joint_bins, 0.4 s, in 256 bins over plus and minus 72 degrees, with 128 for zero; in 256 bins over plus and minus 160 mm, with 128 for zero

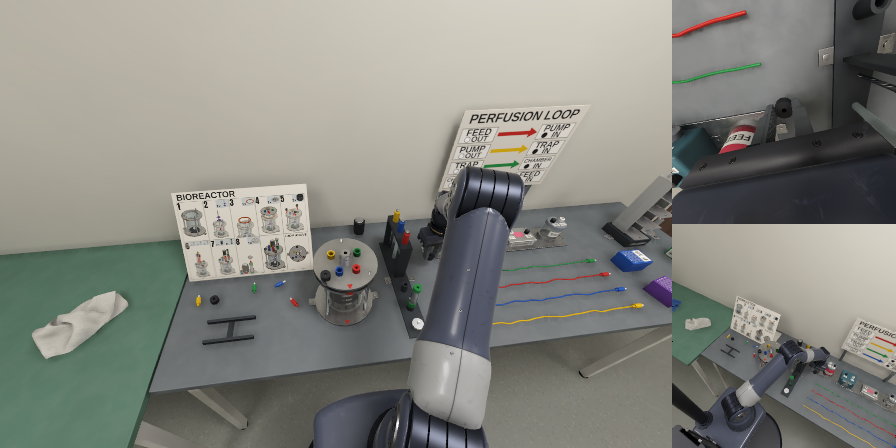R joints 26 60 64 0 56 -32, 566 -246 62, 0 0 -100, -11 99 0, 24. Torso joints 533. Base. Head -7 44. Camera 24 143 763, 72 -8 -69, -11 -99 0

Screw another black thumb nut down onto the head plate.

126 113 133 128 138 85 0 128 128 128 128 128 128
